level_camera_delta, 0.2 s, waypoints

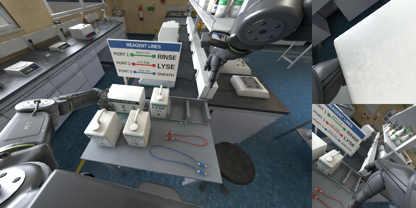R 179 200 303, 0 100 0, 20 0 98, 81, tips 13 -10 103, 18 89 104, 3 90 105, -11 90 102, -24 88 86. L -325 633 482, 57 82 8, 82 -57 4, 8, tips 12 -31 104, 23 -51 105, 4 -51 105, -9 -36 47, -18 -35 42. Base. Camera 688, 0 75 66, 100 0 0

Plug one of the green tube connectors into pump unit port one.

R501500501500500500500 L507497510501500500492t506468482i493519492m500516492r500500500l500500500 B500500500
